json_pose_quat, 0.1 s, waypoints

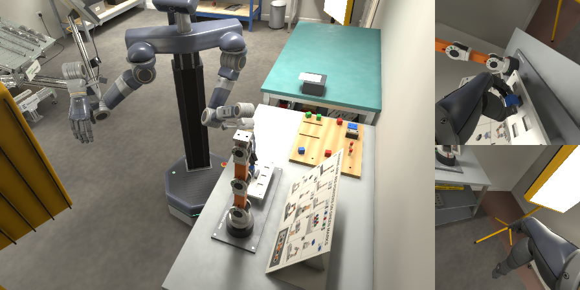R 348 -438 258, 0 0 -100, 100 0 0, 96, tips 15 -12 123, 21 106 124, 4 106 125, -13 107 122, -28 104 102. L 553 177 111, 34 32 -88, -83 54 -13, 21, tips 16 -27 124, 23 -63 126, 6 -64 125, -10 -43 56, -22 -42 51. Base. Camera 1328 -74 972, -73 11 -67, 18 98 -3
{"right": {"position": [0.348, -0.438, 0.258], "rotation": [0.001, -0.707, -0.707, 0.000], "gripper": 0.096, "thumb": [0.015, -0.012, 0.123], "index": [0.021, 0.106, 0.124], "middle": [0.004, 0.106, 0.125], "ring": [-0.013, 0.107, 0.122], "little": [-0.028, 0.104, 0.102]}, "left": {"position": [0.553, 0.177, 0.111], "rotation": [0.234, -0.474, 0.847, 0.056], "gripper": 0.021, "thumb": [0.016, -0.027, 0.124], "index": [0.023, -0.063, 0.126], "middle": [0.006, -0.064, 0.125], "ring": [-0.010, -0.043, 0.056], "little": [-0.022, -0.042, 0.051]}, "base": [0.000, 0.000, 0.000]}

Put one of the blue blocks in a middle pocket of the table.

{"left": {"position": [0.553, 0.177, 0.105], "rotation": [0.234, -0.474, 0.847, 0.058], "gripper": 0.007, "thumb": [0.018, -0.040, 0.121], "index": [0.023, -0.055, 0.124], "middle": [0.006, -0.059, 0.124], "ring": [-0.011, -0.044, 0.055], "little": [-0.021, -0.041, 0.051]}}
